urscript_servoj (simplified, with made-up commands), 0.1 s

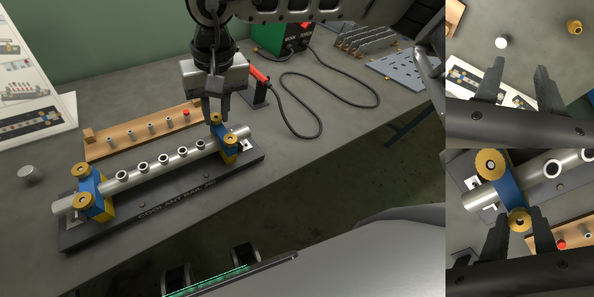R joints 99 34 -92 110 -82 90 -102, 391 -94 110, 0 0 -100, 2 100 0, 26. L joints 109 73 -81 116 -78 111 -101, 362 332 216, 8 6 -99, -56 83 0, 37. Torso joints 322. Base. Head -17 54. Camera 110 -22 386, 57 -18 -80, -30 -95 0
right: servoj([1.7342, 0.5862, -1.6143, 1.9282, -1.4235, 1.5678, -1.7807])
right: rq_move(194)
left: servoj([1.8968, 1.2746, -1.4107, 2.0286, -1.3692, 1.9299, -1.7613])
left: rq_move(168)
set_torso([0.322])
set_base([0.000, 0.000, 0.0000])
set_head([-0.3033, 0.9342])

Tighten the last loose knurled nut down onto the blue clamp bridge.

right: servoj([1.7550, 0.5832, -1.6377, 1.9249, -1.4085, 1.5576, -1.3043])
right: rq_move(254)
left: servoj([1.8982, 1.2738, -1.4098, 2.0280, -1.3681, 1.9313, -1.7606])
set_base([0.000, 0.000, 0.0003])
set_head([-0.3046, 0.9333])
